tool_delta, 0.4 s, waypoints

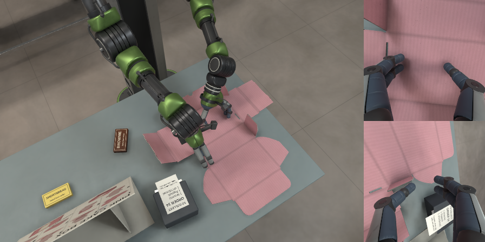R 38 891 349, 35 87 -34, 28 -45 -85, 37, tips 0 -27 145, 12 27 147, -12 27 147. L 98 983 544, 22 94 -27, -83 4 -55, 80, tips 0 49 145, 12 -48 146, -12 -50 146. Base. Camera 1004, -4 87 48, 100 4 0

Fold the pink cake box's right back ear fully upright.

R496487492505485574491t500508498i500492499m500493499 L495498511501499500486t500498500i500500501m500509502 B500500500
